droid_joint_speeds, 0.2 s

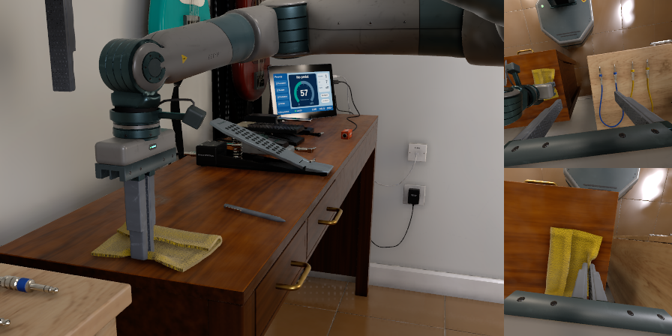R joints 90 21 -99 94 -91 81 -103, 614 -51 765, 1 0 -100, 6 100 0, 5. L joints 109 28 -90 87 107 -99 61, 634 137 1014, 0 0 -100, 0 100 0, 128. Torso joints 564. Camera 229 593 1068, 31 -92 -24, -95 -32 0

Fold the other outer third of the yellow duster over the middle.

[0.00, 0.00, 0.00, 0.00, 0.00, 0.00, 0.00, 0.95, 0.00, 0.00, 0.00, 0.00, 0.00, 0.00, 0.00, 0.00, 0.000]
